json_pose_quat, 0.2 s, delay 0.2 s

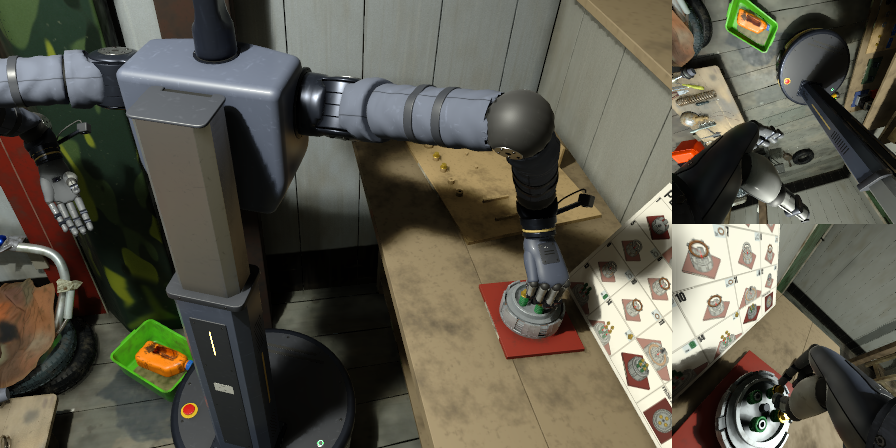R 16 -638 894, 0 0 -100, -90 -44 0, 4, tips 15 33 124, 16 59 125, 7 43 74, -10 40 66, -22 40 59. L 11 376 912, -63 -77 -9, -1 -11 99, 96, tips 15 12 123, 21 -106 124, 4 -106 125, -13 -107 122, -28 -104 102. Base. Camera -802 -437 1798, 70 19 -69, 25 -97 -1
{"right": {"position": [0.016, -0.638, 0.894], "rotation": [0.002, -0.848, 0.530, 0.000], "gripper": 0.004, "thumb": [0.015, 0.033, 0.124], "index": [0.016, 0.059, 0.125], "middle": [0.007, 0.043, 0.074], "ring": [-0.010, 0.040, 0.066], "little": [-0.022, 0.040, 0.059]}, "left": {"position": [0.011, 0.376, 0.912], "rotation": [0.629, 0.703, -0.225, -0.244], "gripper": 0.096, "thumb": [0.015, 0.012, 0.123], "index": [0.021, -0.106, 0.124], "middle": [0.004, -0.106, 0.125], "ring": [-0.013, -0.107, 0.122], "little": [-0.028, -0.104, 0.102]}, "base": [0.000, 0.000, 0.000]}

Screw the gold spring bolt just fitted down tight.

{"right": {"rotation": [0.002, -0.836, 0.548, 0.000], "gripper": 0.000, "thumb": [0.016, 0.037, 0.122], "index": [0.017, 0.052, 0.124], "ring": [-0.010, 0.041, 0.066], "little": [-0.021, 0.040, 0.059]}, "left": {"position": [0.011, 0.377, 0.912]}}
